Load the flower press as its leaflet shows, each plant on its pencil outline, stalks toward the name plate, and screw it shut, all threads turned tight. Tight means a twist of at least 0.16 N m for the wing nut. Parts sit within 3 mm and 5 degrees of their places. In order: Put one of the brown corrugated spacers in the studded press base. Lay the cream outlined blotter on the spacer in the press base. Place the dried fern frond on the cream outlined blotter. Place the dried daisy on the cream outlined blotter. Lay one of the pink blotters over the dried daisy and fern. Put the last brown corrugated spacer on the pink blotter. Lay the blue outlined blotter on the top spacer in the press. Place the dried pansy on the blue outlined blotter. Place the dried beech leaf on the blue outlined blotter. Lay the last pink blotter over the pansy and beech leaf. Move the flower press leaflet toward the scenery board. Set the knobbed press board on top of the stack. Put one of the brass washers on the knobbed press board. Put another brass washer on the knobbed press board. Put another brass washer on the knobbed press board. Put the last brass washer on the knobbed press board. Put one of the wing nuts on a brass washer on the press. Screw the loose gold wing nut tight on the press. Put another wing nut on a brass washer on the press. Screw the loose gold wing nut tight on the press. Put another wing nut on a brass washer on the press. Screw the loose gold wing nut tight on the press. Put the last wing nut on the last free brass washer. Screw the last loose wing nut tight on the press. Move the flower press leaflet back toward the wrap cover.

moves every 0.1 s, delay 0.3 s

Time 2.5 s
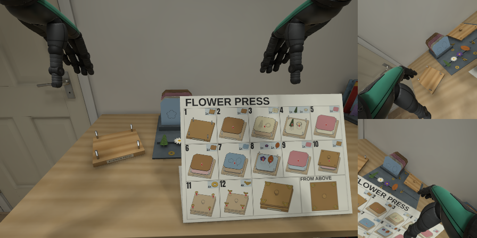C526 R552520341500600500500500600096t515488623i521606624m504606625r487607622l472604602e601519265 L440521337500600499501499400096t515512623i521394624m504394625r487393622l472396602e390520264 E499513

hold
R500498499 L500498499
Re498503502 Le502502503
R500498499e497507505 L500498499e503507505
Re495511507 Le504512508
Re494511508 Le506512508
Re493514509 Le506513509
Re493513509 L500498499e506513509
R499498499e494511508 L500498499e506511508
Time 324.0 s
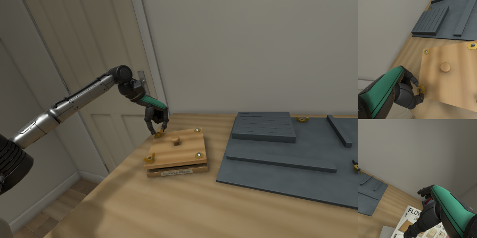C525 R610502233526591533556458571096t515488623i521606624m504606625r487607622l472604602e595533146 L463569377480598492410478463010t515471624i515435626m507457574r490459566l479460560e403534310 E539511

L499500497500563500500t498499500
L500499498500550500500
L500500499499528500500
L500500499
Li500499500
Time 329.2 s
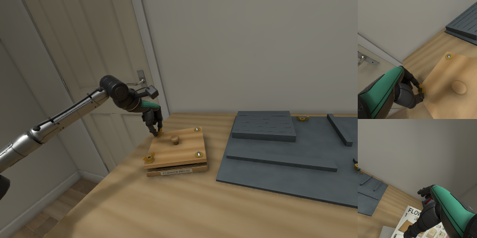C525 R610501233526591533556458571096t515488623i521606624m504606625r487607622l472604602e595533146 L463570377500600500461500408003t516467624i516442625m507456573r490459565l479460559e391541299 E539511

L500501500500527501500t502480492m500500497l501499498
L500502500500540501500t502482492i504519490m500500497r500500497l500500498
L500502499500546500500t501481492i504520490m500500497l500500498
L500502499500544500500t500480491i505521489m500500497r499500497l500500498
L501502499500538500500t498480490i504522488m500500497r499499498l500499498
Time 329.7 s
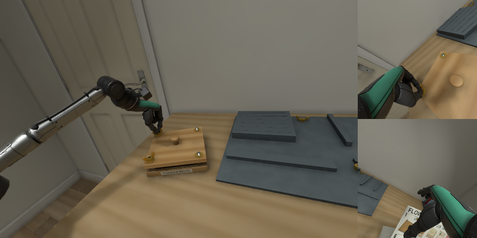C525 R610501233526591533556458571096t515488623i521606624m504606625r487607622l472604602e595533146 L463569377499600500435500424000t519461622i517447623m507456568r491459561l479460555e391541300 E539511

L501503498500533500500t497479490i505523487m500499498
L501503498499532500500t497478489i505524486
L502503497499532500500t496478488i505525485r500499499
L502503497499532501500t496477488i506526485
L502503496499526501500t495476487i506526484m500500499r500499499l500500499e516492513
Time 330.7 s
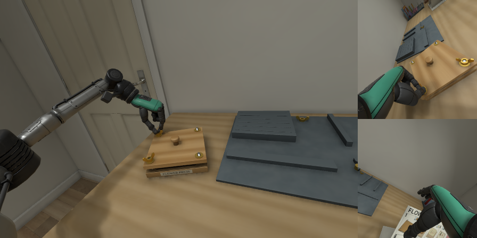C525 R610501233526591533556458571096t515488623i521606624m504606625r487607622l472604602e595533146 L463569377501600500400501508000t528459621i517448624m507455564r490458557l478459552e403535310 E539511

L500503497500483502500t494482492i504520489m500500502r500501502l500500501
L499502497499467501500t491500500i500501498m500503504r500504504l501502503
L499501498499459500500t491513503i498487502m499501509r500502508l500501504
L499498499500462500500t490515503i498485502m499501508r500501507
L500492500500474500500t489517503i498484503l500500502
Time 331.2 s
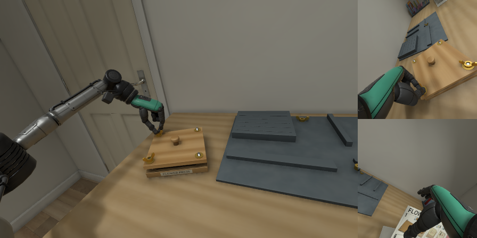C525 R610501233526591533556458571096t515488623i521606624m504606625r487607622l472604602e595533146 L463569377500600500401500487000t525459622i517447624m507456565r490459558l478459553e398537306 E539511

L500485500500486500500t490514501i499491501r500500502l500500502
L500479500t496505500i500498500m500500502r500500501
L500478500t501499500i500502500r500500501l500500502
L500485500t503496500
L500493500i500502500
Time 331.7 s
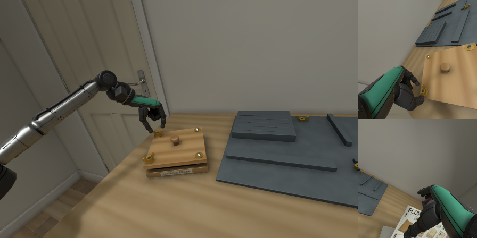C525 R609501233526591533556458571096t515488623i521606624m504606625r487607622l472604602e595533146 L463564377500600500414500449019t512477624i515431626m506457573r490460565l478460557e394539302 E539511

Ll501500501
hold
hold
Ll500501501 B500500496
B498497484
B496494466
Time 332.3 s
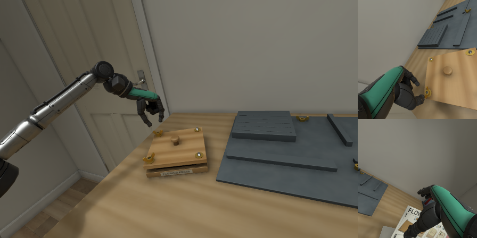C525 R610501233526591533556458571096t515488623i521606624m504606625r487607622l472604602e595533146 L463560377500600500414500450014t515474624i515433626m506457574r490460566l479460559e395538303 E539511

L501499498 B494490449
B492488437
B491487430
B490487428
B491488431
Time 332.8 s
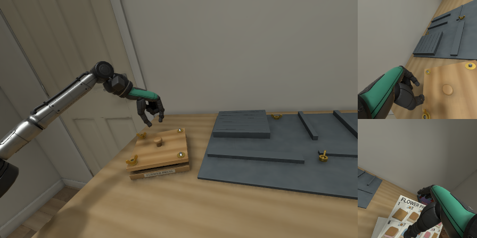C525 R610501233526591533556458571096t515488623i521606624m504606625r487607622l472604602e595533146 L463560377500600500414500450014t515473624i515433626m506457574r490460566l478461559e394538303 E539511

B492489441
B495492455
B497495472
B499498485
B500497484
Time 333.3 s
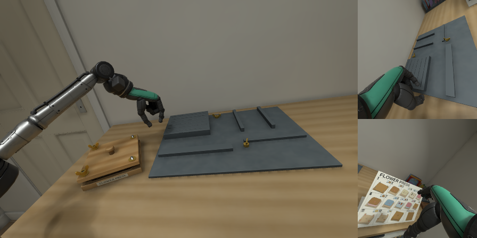C525 R610501233526591533556458571096t515488623i521606624m504606625r487607622l472604602e595533146 L463560377500600500414500450014t515473624i515433626m506457574r490460566l478461559e394538303 E539511

B502495470
B502493452
B502491439
B502489431
B503489428
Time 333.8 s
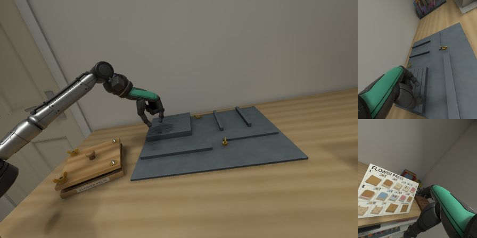C525 R609501233527591533556458571096t515488623i521606624m504606625r487607622l472604602e596533146 L463560377500600500414500450014t515473624i515433626m506457574r490460566l478461559e395538303 E539511

B502490431
B502491440
B502493454
B501496471
hold
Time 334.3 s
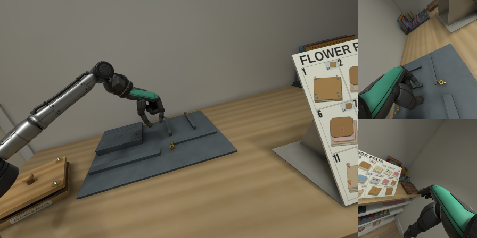C525 R610501233526591533556458571096t515488623i521606624m504606625r487607622l472604602e595533146 L463560377500600500414499450014t515473624i515433626m506457574r490460566l478461559e394538303 E539511

hold
hold
hold
hold
hold
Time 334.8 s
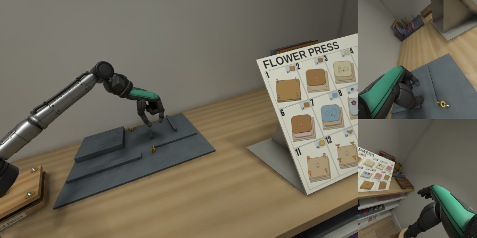C525 R610501233526591533556458571096t515488623i521606624m504606625r487607622l472604602e596533146 L463560377500600500414500450014t515473624i515433626m506457574r490460566l478461559e395538303 E539511

hold
L490501509500496500500
L479502520500492500500
L468504531500487500500
L462505537500484500500
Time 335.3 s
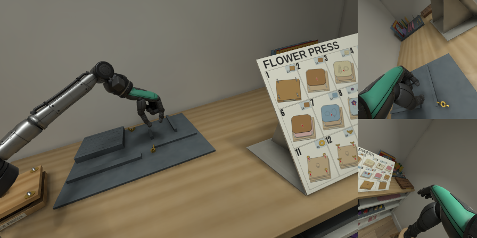C525 R610501233526591533556458571096t515488623i521606624m504606625r487607622l472604602e595533146 L462560378500600500414500448014t515473624i515433626m506457574r490460566l478461559e395538303 E539511

L458505541500482500500
L457505542501482500500
L456505542501482500500
L457506542501482500500
L459506540501483500500
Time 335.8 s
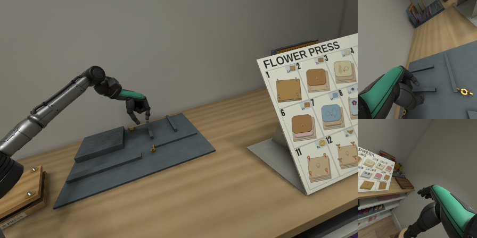C525 R610501233526591533556458571096t515488623i521606624m504606625r487607622l472604602e595533146 L443563396500600499431500428014t515473624i515433626m506457574r490460566l478461559e397537305 E539511

L464508536501485501500e522491516
L476514524501490501500e515495510
L489518512501495501500
L497515503
hold
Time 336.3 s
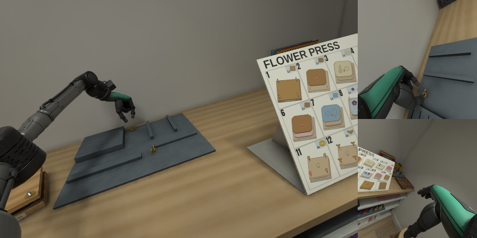C525 R610501233526591533556458571096t515488623i521606624m504606625r487607622l472604602e595533146 L425567414501600500452500412014t515473624i515433626m506457574r490460566l478461559e407534312 E539511

hold
hold
hold
hold
L500500500
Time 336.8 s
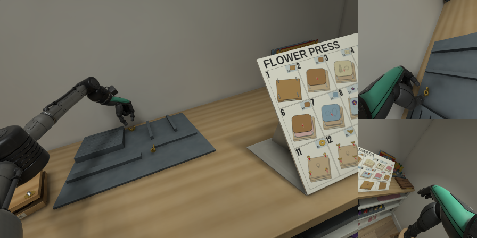C525 R609501233526591533556458571096t515488623i521606624m504606625r487607622l472604602e595533146 L424571414500600500453500412014t515473624i515433626m506457574r490460566l478461559e406535312 E539511

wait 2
L501508499500501499500
L501516499499503499500
L500520499499503500500
L500517500
L500514500
L500512500
hold
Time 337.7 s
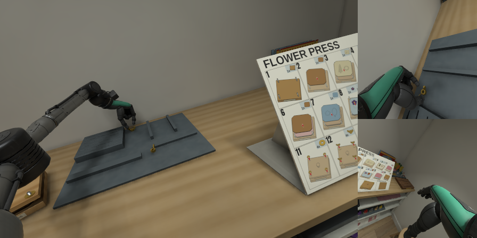C525 R609501233526591533556458571096t515488623i521606624m504606625r487607622l472604602e595533146 L425577414500600499450499413014t515473624i515433626m506457575r490460566l478461559e406537312 E539511

hold
hold
Lt500497500i500504500
Lt500495500i500506500
hold
Lt500495500i501508499
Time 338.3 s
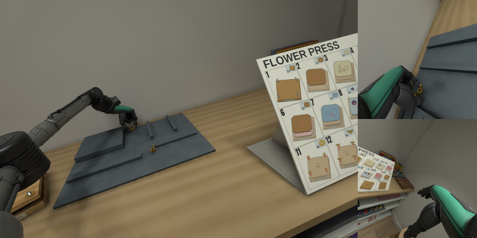C525 R609501233526591533556458571096t515488623i521606624m504606625r487607622l472604602e595533146 L425580414500600500450500413013t515473624i515433626m506457575r490460566l478461559e406538312 E539511

Lt500496500i501509499
L499503499t500496500i501509499
Lt500496500i501508499
Lt500499500i501506499
Lt501495498i502510497m500500498r500500499l501500499
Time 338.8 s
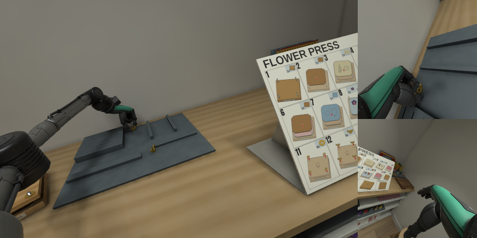C525 R609501233526591533556458571096t515488623i521606624m504606625r487607622l472604602e595533146 L425580415501600500450501413004t515467625i515438627m506457575r490460566l478461559e406538312 E539511

Lt501493497i502512496m500500497r500500497l501500497
L499502499m500500497
L498499499t501492498i502512497m500500497r500500497
L498494499m500500497r500500497l501500497
L499486499i502510497m500500497
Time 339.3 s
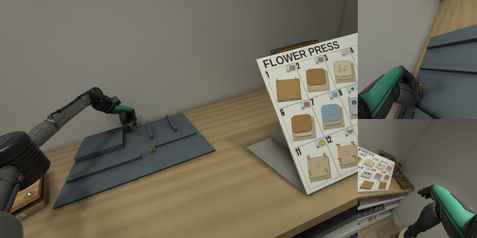C525 R609501233526591533556458571096t515488623i521606624m504606625r487607622l472604602e595533146 L425580414501600500450501413002t515466624i515440626m506457572r490460564l479461557e406538312 E539511

L501479499i501509497m500500497r500500497
L500477499m500500497r500499497l500499498
L500480500
L500488500m500500497
L500495500
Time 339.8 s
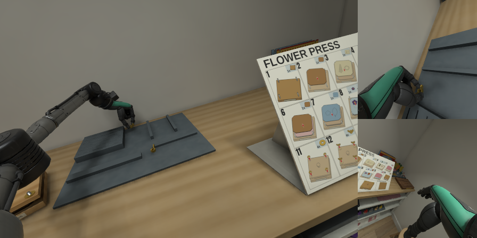C525 R609501233526591533556458571096t515488623i521606624m504606625r487607622l472604602e595533146 L425573414500600500450500413003t515467625i516442626m506456568r490460560l479461554e407536312 E539511

Li501508498m500499498r499499499l500499499
hold
hold
L500493500
L500487500
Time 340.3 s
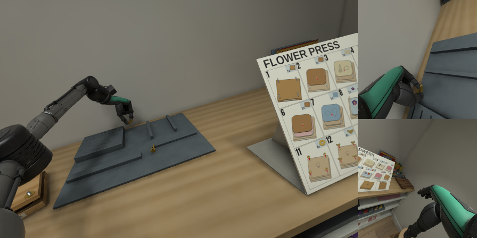C525 R609501233526591533556458571096t515488623i521606624m504606625r487607622l472604602e595533146 L424570414500600499450500413003t515467625i516442626m506456565r490459558l479459552e408535313 E539511

L500487500
hold
hold
hold
hold
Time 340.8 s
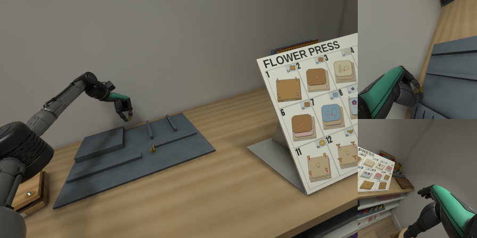C525 R609501233526591533556458571096t515488623i521606624m504606625r487607622l472604602e595533146 L425566414500600499450500413003t515467625i516441626m506455565r490458558l479459552e409534313 E539511

hold
B494502505
B483506515
B469511526
B457516536
Lt502491498r500499499 B447519544
B440521550
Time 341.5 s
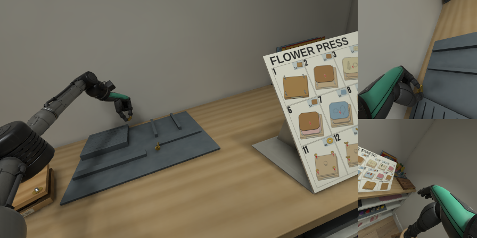C525 R610502233526591533556458572096t515488623i521606624m504606625r487607622l472604602e594532145 L424566414499600499450499413003t515467625i516441626m506455565r490458558l479459552e408534312 E539511

B436521554
B435521555
B437520553
B443520548
B451517542
